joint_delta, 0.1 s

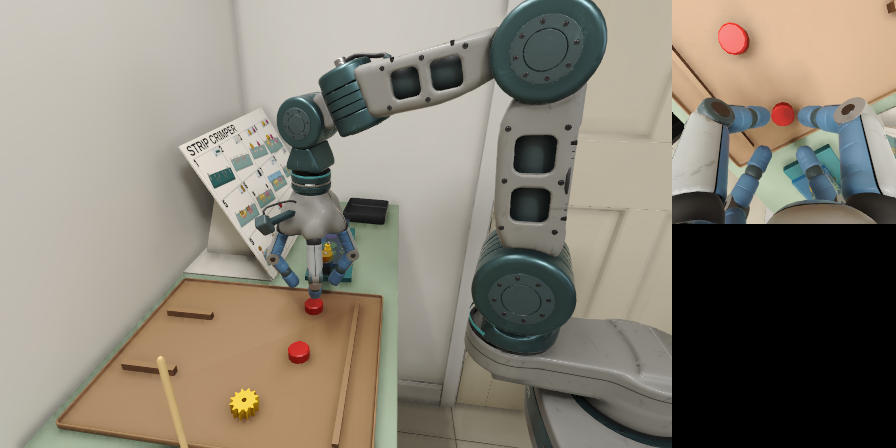R joints 3 11 -1 117 0 64 59, 522 -81 870, 0 0 -100, 30 -95 0, 48, tips 0 -34 157, 34 0 157, 0 34 157, -34 0 158. Torso joints 448. Base. Camera 377 440 1232, 18 -88 -44, -98 -20 0

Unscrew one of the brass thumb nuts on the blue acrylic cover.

R493531501455512547642501t500500500i500500500m500500500r499500500 B500500500
